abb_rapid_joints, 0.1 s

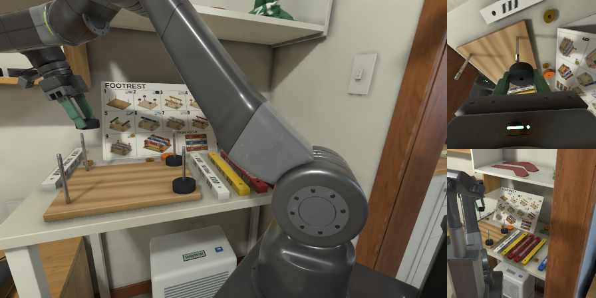R joints -16 52 43 -10 106 -26, 652 60 164, -29 -26 -92, 66 -76 1, 49. Torso joints 431. Base. Camera 12 324 286, 54 -79 -30, -82 -58 4
MoveAbsJ [-15.7,51.7,42.8,-10.3,106.2,-26.3], vmax, fine, tool0;
g_MoveTo 49.0;
Set_torso [431.3];
Set_base [0.0,0.0,0.0];

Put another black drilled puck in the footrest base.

MoveAbsJ [-16.8,53.6,39.2,-9.5,108.0,-24.4], vmax, fine, tool0;
g_MoveTo 39.6;
